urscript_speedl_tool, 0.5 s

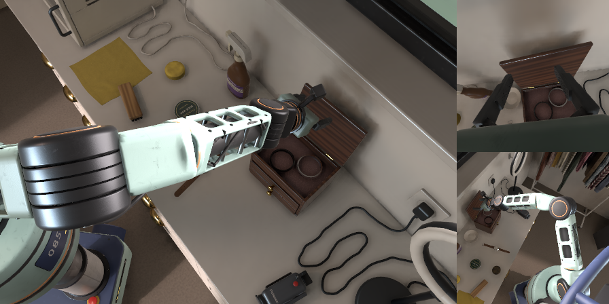R 206 781 481, 58 63 52, 66 0 -75, 73. Camera 1066, 1 90 43, 100 -1 0

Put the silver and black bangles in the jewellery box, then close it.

speedl(in_tool([0.022, -0.001, 0.098, 0.01, 0.01, -0.01]), a=5)
rq_move(23)
